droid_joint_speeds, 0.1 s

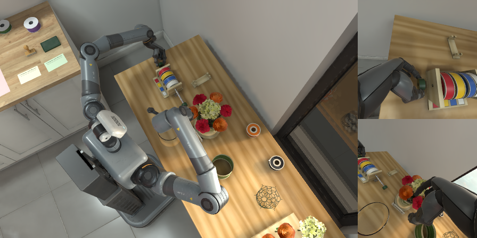R joints 107 89 -52 128 -76 97 -112, 350 -113 322, 0 1 -100, 100 -1 0, 31, tips 17 13 123, 26 79 125, 6 44 75, -13 40 67. L joints 93 79 -108 79 144 -63 20, 570 327 50, -50 -60 -62, -80 4 60, 13, tips 16 -26 124, 25 -67 125, 6 -45 64, -14 -42 56. Torso joints 580. Base. Camera 42 -502 1558, 22 30 -93, 73 -68 -4

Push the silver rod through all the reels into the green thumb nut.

[0.00, 0.00, 0.00, 0.00, 0.00, 0.00, 0.00, 0.67, 0.000, 0.000, 0.000, 0.000, 0.000, 0.000, 0.000, 0.000, 0.000, 0.000, 0.000, 0.000, 0.00, 0.00, 0.00, 0.00, 0.00, 0.00, 0.00, 1.00, 0.000, 0.000, 0.000, 0.000, 0.000, 0.000, 0.000, 0.000, 0.000, 0.000, 0.000, 0.000, 0.000, 0.000, 0.000, 0.00]
